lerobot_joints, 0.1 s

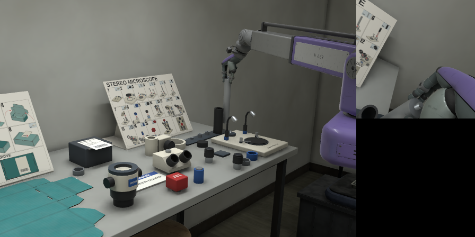R joints 40 93 279 8 -57 -13, 735 -531 256, 0 0 -100, 87 -49 0, 24, tips 14 25 122, 24 64 123, 6 65 123, -8 28 67, -17 31 58. Torso joints 700. Base. Camera -48 1162 530, 51 -82 -24, -85 -53 3
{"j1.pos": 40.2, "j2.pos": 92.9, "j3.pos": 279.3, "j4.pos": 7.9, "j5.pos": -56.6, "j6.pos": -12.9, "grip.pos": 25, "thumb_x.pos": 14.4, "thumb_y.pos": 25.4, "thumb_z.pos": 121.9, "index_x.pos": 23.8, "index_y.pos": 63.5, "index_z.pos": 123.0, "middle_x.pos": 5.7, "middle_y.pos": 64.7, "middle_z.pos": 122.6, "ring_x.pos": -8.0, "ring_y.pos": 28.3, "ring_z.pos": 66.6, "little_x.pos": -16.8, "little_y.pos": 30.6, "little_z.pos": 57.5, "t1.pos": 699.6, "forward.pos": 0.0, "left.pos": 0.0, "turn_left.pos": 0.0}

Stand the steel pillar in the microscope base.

{"j1.pos": 40.3, "j2.pos": 93.8, "j3.pos": 253.3, "j4.pos": 8.5, "j5.pos": -57.9, "j6.pos": -14.2, "grip.pos": 9, "thumb_x.pos": 18.0, "thumb_y.pos": 54.5, "thumb_z.pos": 110.4, "index_x.pos": 21.5, "index_y.pos": 47.2, "index_z.pos": 118.6, "middle_x.pos": 5.4, "middle_y.pos": 50.8, "middle_z.pos": 116.6, "ring_x.pos": -8.1, "ring_y.pos": 28.4, "ring_z.pos": 64.6, "little_x.pos": -16.4, "little_y.pos": 30.6, "little_z.pos": 58.0, "t1.pos": 699.8, "forward.pos": 0.0, "left.pos": 0.0, "turn_left.pos": 0.0}
